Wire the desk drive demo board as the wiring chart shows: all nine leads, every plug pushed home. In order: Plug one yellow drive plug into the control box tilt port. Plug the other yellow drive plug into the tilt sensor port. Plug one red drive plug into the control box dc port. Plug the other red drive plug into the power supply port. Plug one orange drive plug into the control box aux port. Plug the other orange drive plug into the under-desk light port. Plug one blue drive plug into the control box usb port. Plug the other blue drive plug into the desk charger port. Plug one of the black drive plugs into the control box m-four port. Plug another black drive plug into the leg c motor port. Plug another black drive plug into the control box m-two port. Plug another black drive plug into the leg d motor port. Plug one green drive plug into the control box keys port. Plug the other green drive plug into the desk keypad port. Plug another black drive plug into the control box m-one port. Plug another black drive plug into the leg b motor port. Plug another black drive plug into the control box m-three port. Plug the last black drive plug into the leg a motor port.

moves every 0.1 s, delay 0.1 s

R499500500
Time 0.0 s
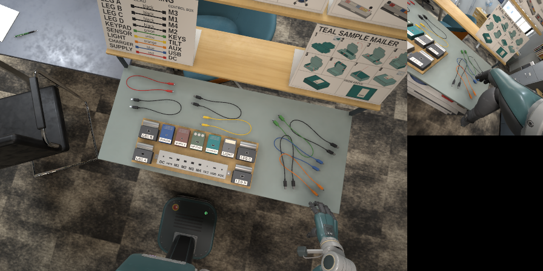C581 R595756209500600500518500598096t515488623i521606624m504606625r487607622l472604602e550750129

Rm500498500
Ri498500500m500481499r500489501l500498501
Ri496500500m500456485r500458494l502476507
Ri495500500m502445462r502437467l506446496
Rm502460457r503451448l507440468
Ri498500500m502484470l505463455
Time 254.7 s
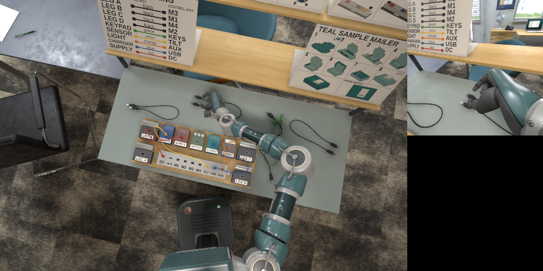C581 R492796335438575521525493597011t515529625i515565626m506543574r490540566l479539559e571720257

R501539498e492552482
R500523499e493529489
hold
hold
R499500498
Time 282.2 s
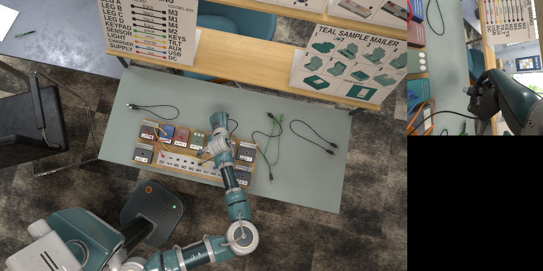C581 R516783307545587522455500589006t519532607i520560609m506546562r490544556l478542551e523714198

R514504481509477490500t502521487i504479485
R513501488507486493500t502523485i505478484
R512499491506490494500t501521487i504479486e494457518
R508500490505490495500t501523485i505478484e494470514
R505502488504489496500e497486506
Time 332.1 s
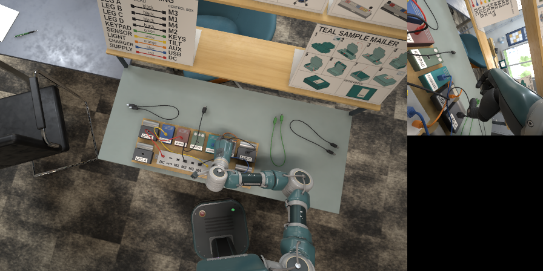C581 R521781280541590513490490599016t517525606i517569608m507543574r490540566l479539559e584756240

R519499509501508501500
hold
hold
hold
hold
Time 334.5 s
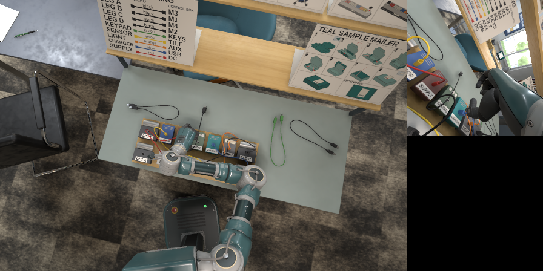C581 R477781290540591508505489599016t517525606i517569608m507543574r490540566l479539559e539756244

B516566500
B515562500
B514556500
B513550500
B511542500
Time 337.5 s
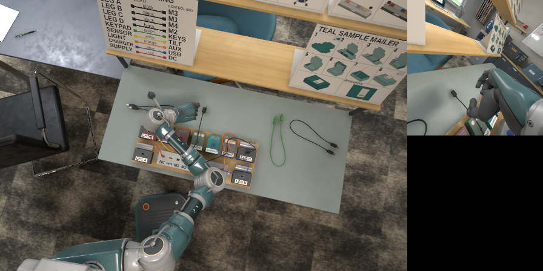C581 R480782321520597516592476530016t517525606i517569608m507543574r490540566l479539559e499757242

R529538514513528497500
R516550508511523496500
R506554502508517497500
R500549498504509498500
R499539498
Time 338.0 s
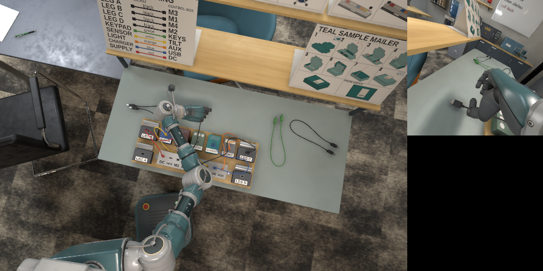C581 R492802327531592523595471487016t517525606i517569608m507543574r490540566l479539559e487762244

R498522498
hold
hold
R499499499
R500501500500500499500
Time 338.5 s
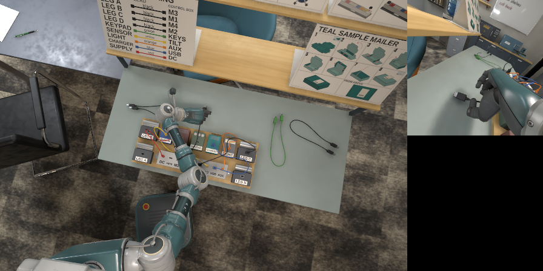C581 R491812327532592523594471485016t517525606i517569608m507543574r490540566l479539559e482765243

R503511507501498492500
R506521513502496486500
R506524510502496489500
R504521504
R502515500
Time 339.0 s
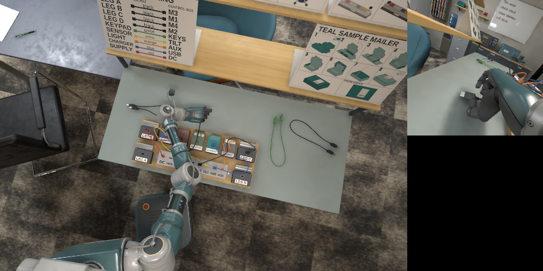C581 R494821331544586526590458488016t517525606i517569608m507543574r490540566l479539559e475764246

R500508499
R500506499
hold
Rt500497501
Rt500497501
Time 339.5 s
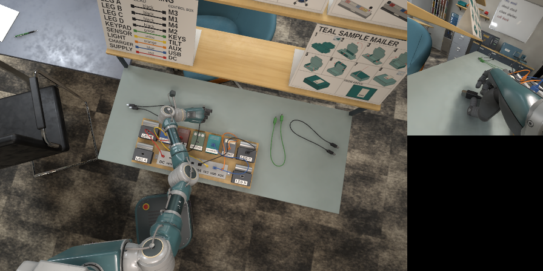C581 R494823332542586527591459488014t517527606i517569608m507543574r490540566l479539559e473764247

R500505498
R498506498501499498500t501496501
R496507498502498499500
R497507498502498499500
R498506498t500493503
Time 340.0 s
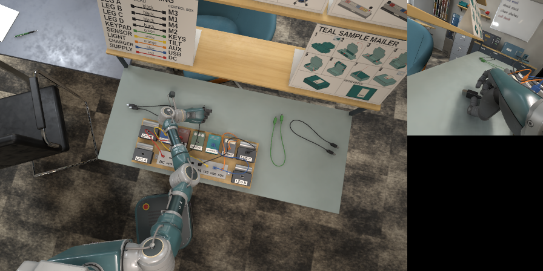C581 R494823332541586530591461489012t517529605i517569608m507543574r490540566l479539559e474765246

Rt500492503
Rt500492503
Rt500491502
Rt500496501i500497500
Rt499500500i500495500
hold
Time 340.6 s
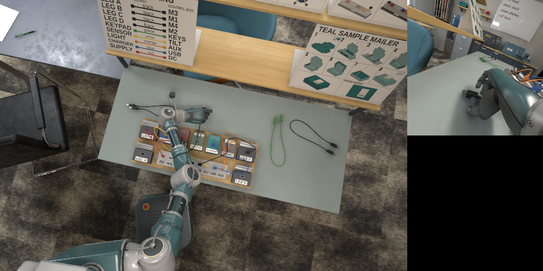C581 R494823332541586530591461489013t518528606i517568608m507543574r490540566l479539559e475765245

Rt500501500i501495500
Rt500501501i501495500
Rt500501501i500495500
Rt500502501i500495500
Rt500502499i500497498
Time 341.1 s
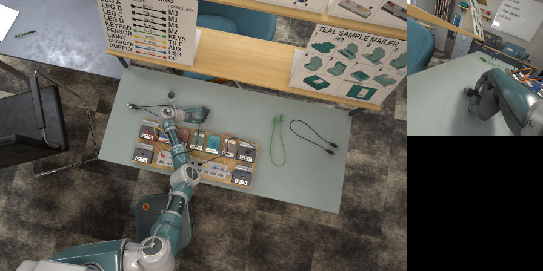C581 R493823332541586530591461489004t518532606i518560608m507543574r490540566l479539559e474765245

Rt501511494i502489493m500500498r500500498l500500498
Rt502519488i504482487m500500497r500500497
Rt503521487i505481486m500500497r500500497l501500497
R501499497t503522487i505479486m500500497r500500497e501497503
R501494498t502523486i505478486m500500497r500500497l501501498e504497502
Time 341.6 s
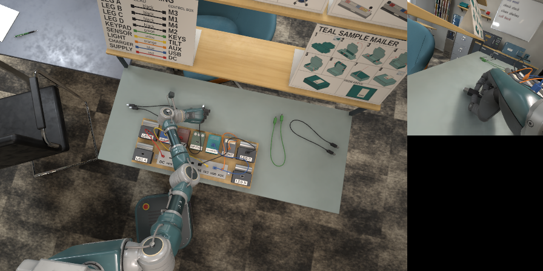C581 R493824332541586530591460489001t518534605i519558607m507543571r490540563l479539557e474765245

R500487498t502523485m500500497r500500497l500500498e507498501
R499482498t501520487i504482487m500500497r500500497l500500498
R499487498t501516490i503485490m500500497r500501497l500500498
R499494499t500512493i502489493m500500497r500501497l500501498
Rt500511494m500500497l500501498
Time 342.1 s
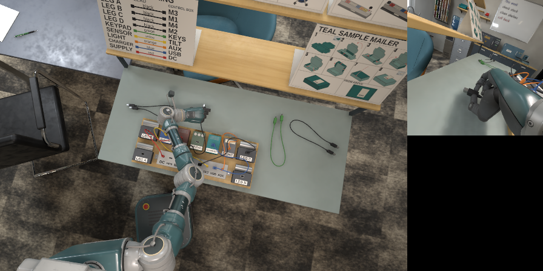C581 R494819332542586530591459489001t518534607i519557608m507544567r490540559l479540554e478764245

R499499499i502490494r500501498l500501498
R499496498m500501498
R500477499499498500500
R501456499497495501500m500501499r499502500l500501499
R503444498492485502500t501512493i502489493
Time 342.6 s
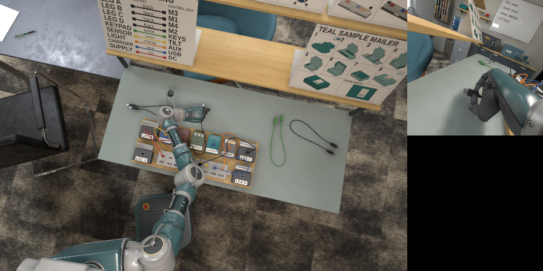C581 R493817332542586530591459489002t518534606i518557608m507544563r490541556l478541551e480764245

R505443494486475503500t502515491i503486491e555482487
R510449486483470502500t502517489i503484489e562476481
R513458478483469500500t502520488i504482488
R515470473483468497500t503522486i504481486
R516478470483468495500t503524484i504479484
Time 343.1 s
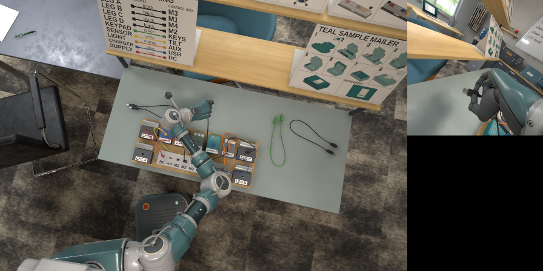C581 R497789326528593523586465536002t518534606i519557608m507545562r490543556l478542550e508755236

R517488468483468493500
R517493468485468492500
R516497469486469490500
R515498469488469488500
R514500469489469486500
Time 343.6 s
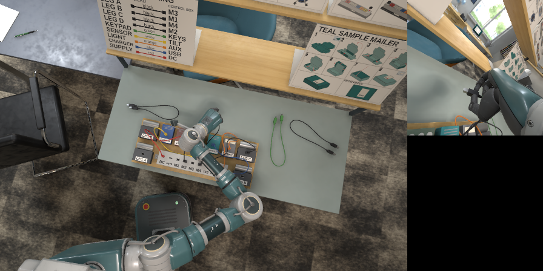C581 R506783310532594513546473585002t518534607i519557608m507545562r490543556l478542550e532737218

R515500469491469485500
R515500469493469485500
R515500469495469484500
R515501467498469483500
R516501467500469483500
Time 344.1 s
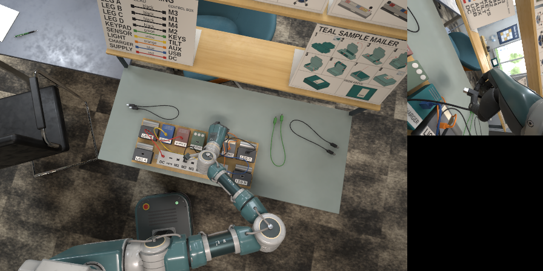C581 R513783296547586519492482598002t518534607i519557608m507545562r490543556l478542550e542709203

R516502467501470484500e498454482
R515502468503472485500
R515502469504475487500
R515504470505476488500
R515504472506477489500
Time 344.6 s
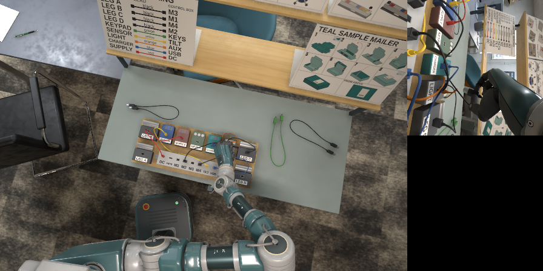C581 R523783279552569551436492577002t518534607i519557608m507545562r490543556l478542550e542686194

R516505470507477489500e497490498
R517506467509476490500e497492509
R519509462510475491500
R523514456510476492500
R522521456509480494500
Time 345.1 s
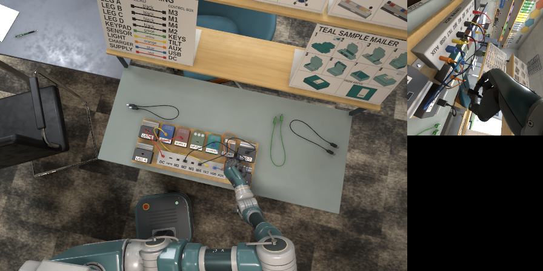C581 R531785265539553575412498547002t518534607i519557608m507545562r490543556l478542550e540681194

R514530469505488496500
R506530485
R500517496t503523484
R498505500t502521486i504481487r500500499
Rt502519487i503483488
